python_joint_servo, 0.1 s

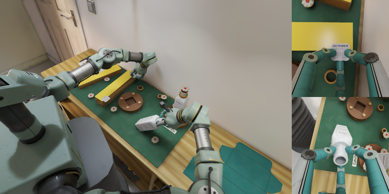R joints 95 32 -92 91 -80 82 -151, 494 -34 214, -20 55 -81, 98 7 -19, 23, tips 0 -19 146, 17 11 146, -16 11 146. L joints 93 28 -121 42 -126 110 32, 604 454 92, -20 46 -86, 61 75 26, 21, tips 0 18 146, 16 -10 146, -16 -9 146. Torso joints 326. Base. Camera 179 -366 898, 36 55 -75, 86 -50 4
right.servo_j([1.666, 0.562, -1.598, 1.586, -1.399, 1.432, -2.632])
right.gripper.move(0.023)
right.move_thumb(0.000, -0.019, 0.146)
right.move_index(0.017, 0.011, 0.146)
right.move_middle(-0.016, 0.011, 0.146)
left.servo_j([1.617, 0.482, -2.104, 0.725, -2.200, 1.919, 0.566])
left.gripper.move(0.021)
left.move_thumb(0.000, 0.018, 0.146)
left.move_index(0.016, -0.010, 0.146)
left.move_middle(-0.016, -0.009, 0.146)
torso.move(0.326)
base.move(0.000, 0.000, 0.000)

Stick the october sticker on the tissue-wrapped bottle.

right.servo_j([1.563, 0.633, -1.552, 1.531, -1.318, 1.426, -2.793])
right.gripper.move(0.008)
right.move_thumb(0.002, 0.000, 0.136)
right.move_index(-0.007, -0.003, 0.131)
right.move_middle(0.008, -0.003, 0.131)
left.servo_j([1.618, 0.477, -2.105, 0.718, -2.199, 1.922, 0.561])
left.gripper.move(0.015)
left.move_thumb(0.000, 0.014, 0.147)
left.move_index(0.013, -0.008, 0.147)
left.move_middle(-0.013, -0.007, 0.147)
